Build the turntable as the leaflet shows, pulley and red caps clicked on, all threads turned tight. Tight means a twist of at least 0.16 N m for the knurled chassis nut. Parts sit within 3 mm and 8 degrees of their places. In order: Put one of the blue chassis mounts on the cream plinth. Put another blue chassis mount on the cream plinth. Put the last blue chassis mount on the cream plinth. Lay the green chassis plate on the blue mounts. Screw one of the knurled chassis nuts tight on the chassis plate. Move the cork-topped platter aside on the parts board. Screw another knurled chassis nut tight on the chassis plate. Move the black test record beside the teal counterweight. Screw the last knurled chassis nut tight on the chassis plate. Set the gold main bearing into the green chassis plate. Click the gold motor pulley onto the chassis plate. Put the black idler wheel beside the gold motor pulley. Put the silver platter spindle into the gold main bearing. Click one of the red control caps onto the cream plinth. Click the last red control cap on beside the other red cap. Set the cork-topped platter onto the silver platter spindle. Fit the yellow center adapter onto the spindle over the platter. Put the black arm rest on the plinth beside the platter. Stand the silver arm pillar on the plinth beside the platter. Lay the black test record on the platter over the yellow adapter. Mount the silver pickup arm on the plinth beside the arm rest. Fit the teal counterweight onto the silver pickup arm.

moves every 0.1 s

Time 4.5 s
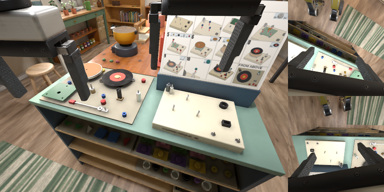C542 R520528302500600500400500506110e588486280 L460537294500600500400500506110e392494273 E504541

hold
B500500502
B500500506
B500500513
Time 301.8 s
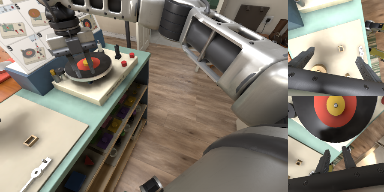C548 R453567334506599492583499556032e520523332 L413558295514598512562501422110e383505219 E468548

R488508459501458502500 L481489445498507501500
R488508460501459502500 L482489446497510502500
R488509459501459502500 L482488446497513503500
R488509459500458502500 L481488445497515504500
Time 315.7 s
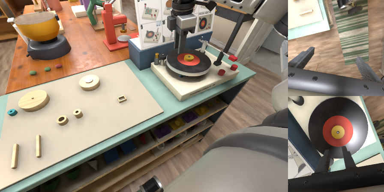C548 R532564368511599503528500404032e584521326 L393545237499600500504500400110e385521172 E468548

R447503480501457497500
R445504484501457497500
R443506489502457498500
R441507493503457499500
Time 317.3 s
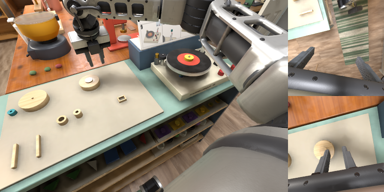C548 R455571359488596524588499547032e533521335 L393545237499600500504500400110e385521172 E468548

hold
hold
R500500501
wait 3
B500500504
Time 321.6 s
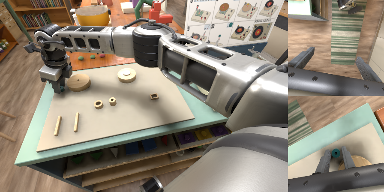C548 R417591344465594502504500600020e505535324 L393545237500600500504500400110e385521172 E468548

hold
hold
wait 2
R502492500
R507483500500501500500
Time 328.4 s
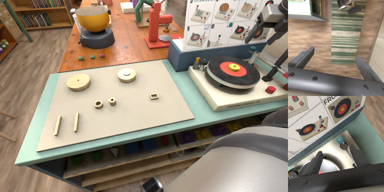C548 R610556374507593535599499483070e616531289 L393545237499600500504500400110e385521173 E468548

R474472462e505508484
R480480471
R487487482
R494494491
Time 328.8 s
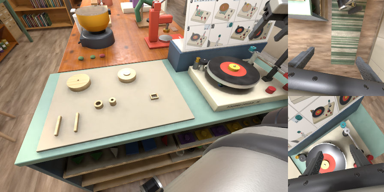C548 R602548363507593535599499483070e618533284 L393545237500600500504500400110e385521172 E468548

hold
hold
hold
hold
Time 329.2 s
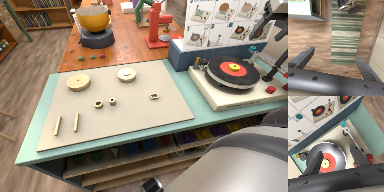C548 R602548362507594535599499483070e618533284 L393545237499600500504500400110e385521172 E468548

hold
hold
hold
hold
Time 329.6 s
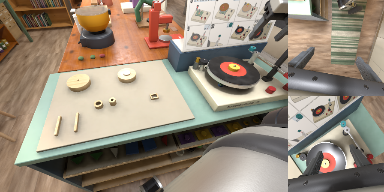C548 R602548362506594535599499483070e618533284 L393545237500600500504500400110e385521172 E468548

done
